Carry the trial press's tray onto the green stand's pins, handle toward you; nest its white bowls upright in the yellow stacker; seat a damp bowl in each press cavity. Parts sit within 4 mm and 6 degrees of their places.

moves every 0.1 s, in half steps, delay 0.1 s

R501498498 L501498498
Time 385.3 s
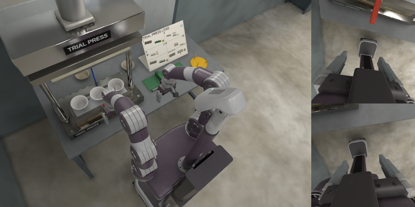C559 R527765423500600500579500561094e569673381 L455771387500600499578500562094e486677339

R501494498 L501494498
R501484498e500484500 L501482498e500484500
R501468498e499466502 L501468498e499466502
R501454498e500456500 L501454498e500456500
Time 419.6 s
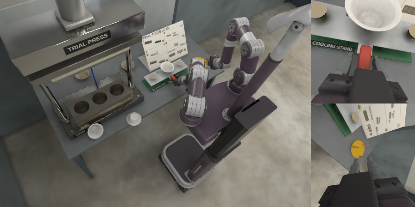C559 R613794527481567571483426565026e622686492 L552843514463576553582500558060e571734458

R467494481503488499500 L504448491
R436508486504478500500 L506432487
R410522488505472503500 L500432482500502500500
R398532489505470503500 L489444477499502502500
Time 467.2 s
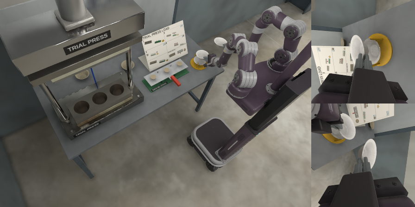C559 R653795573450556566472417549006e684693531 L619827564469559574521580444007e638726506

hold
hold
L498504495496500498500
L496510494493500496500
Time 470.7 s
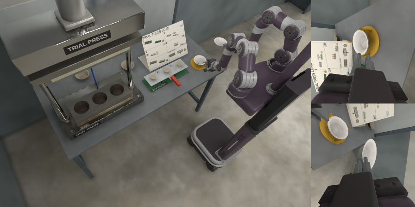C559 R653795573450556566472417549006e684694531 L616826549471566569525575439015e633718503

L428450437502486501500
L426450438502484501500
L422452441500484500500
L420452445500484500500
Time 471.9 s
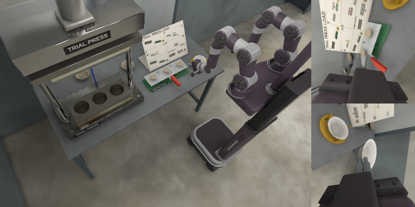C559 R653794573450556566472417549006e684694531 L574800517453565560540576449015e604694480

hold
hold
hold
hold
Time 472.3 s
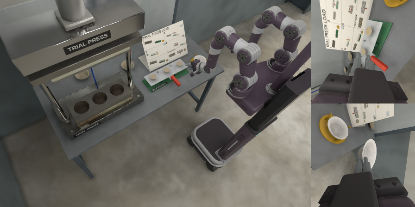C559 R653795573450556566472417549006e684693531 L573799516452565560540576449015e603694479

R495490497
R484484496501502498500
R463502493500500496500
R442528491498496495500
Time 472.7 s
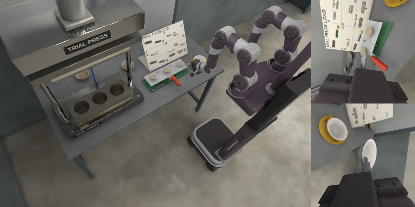C559 R649794572451557566470418549006e681692529 L574799516452565559540576449015e603694480

R427550486498492495500 L501500498
R422562481498492495500
R425570476498492495500
R430574474498492495500
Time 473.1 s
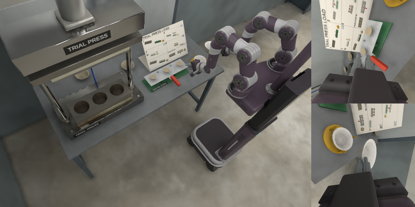C559 R634805570450559563465419548006e672701527 L573800516452565559540576449015e604694480

R441578475501494494500
R453578479501496494500
R474566485
R493546492
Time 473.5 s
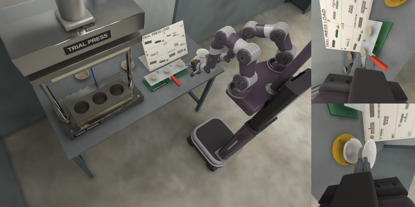C559 R622822566451561562460421547006e660716524 L573800516452565559540576449015e604694480

R502524496
hold
hold
hold
R503508499497500496500
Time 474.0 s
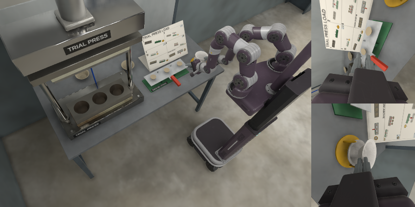C559 R621826565451561561460421547006e659723524 L573800516452565560540576449015e603694480

R504518500494500495500
R504528500494500495500
R503532499495500497500
R503532499496500498500
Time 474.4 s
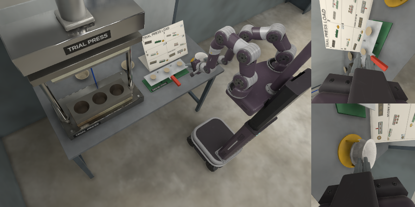C559 R622830566452565559458424549006e658725525 L573800516452565560540576449015e603694480

R503524499
R504512497
hold
hold
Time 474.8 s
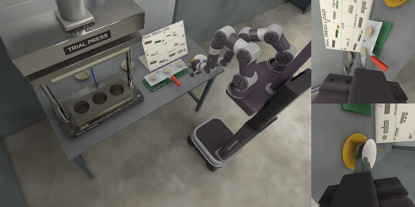C559 R622836565453566558457425550006e658729525 L573800516452565560540576449015e603694480

hold
R502498501500502500510 L501490494500498500500
R504498497 L496484489501496498500
R512498486 L474488494499492497500
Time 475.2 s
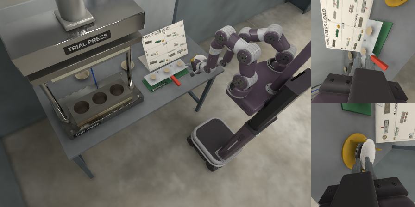C559 R622836566454566559457425551016e658729525 L573798516452565559541576450015e604693479

R518502478 L445498504496490498500
R511514487 L422508513495488497500
R500524500 L406516518496486496500
R497516505 L403520516496484496500
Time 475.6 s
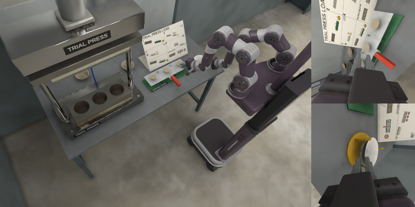C559 R624838563454566559457425551016e658730524 L560799517449567554546574452015e599692477

R502502501 L409518513496484496500
R510480489 L432512506497488496500
R517462479 L455506500496492498500
R521446475 L479502498
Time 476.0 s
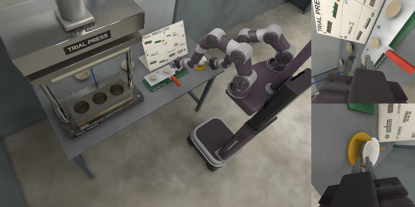C559 R625835561454566559457425551016e658729523 L541803520446570547554571455015e591698477

R530438477498498499500
R538428496
R544420520498500499500
R549416540496504498500
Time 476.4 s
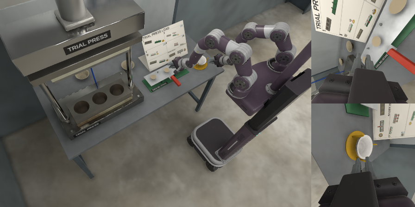C559 R631823559453567558456426551016e660717522 L540804519446571546554571454015e590698478

R550414552496508498500
R552414557497510496500
R554414558499510497500
R556416557498510499500
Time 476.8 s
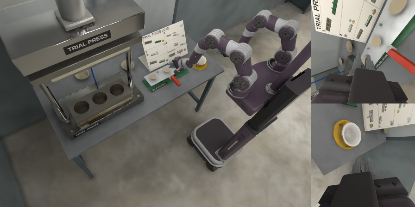C559 R642805570457569558458428555016e672699528 L540804520446571546554571454015e590698478

R555422555496508498500
R546438543
R532456530498502499500
R517476515
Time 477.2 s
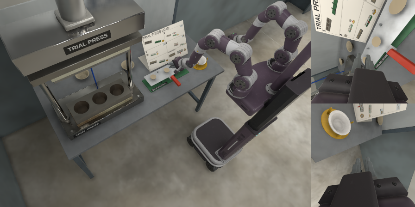C559 R652790580460571558460429558016e686684529 L541804520446571546554571454015e590698478

hold
hold
hold
B503502500
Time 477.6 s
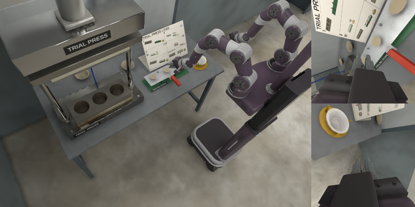C559 R653789581460571558460430559016e688682529 L540804520446571546554571454015e590698478

B510510500
B519521500
B528531500
B535538501
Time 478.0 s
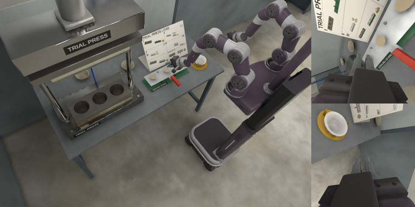C559 R647788582460571558460429559016e682682530 L534803521446570546553571454015e584698479

B539543501
B540544500
B537541500
B532535500
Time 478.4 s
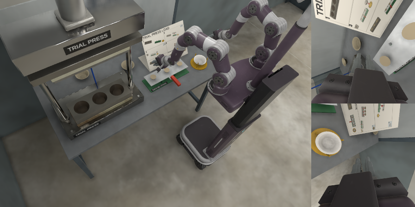C559 R620789586461571558460430558016e658682534 L507804524446571546554571454015e561698482

B525527500
B516517500
hold
hold
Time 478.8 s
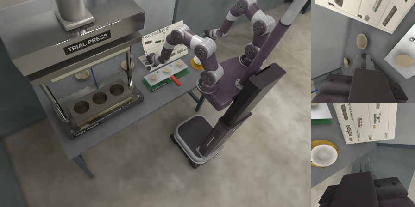C559 R606789588461571558459430558016e643682536 L493804526446571546554571454015e545698484

hold
hold
hold
hold
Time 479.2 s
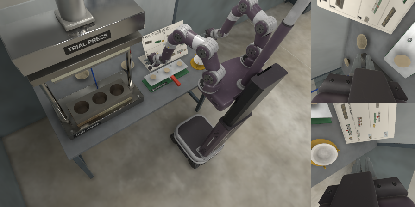C559 R608788587460571558460429558016e642682536 L495803526446571546554571454015e545698484

hold
hold
hold
hold
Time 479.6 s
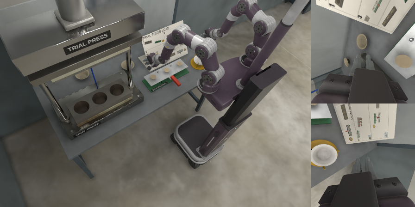C559 R607788587460571558460429558016e642682536 L495803526446571546554571454015e544698484

L504496496500500500511
L506496492
L496514498
L483538507500498500500
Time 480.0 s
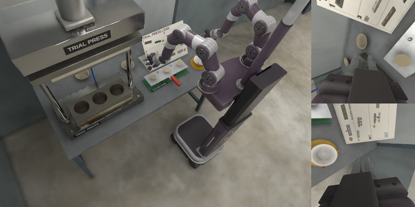C559 R607789588460571558460430558016e642682536 L495803525446571546554571454026e545698484

L467560517
L457574523
L453580528500498500500
L454580529
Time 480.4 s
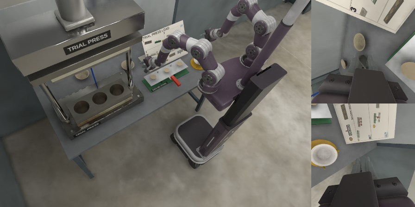C559 R607789588460571558460430558016e642682536 L486820531446571545555570455026e538715488

L455576527
L457570528
L467552521
L479532514
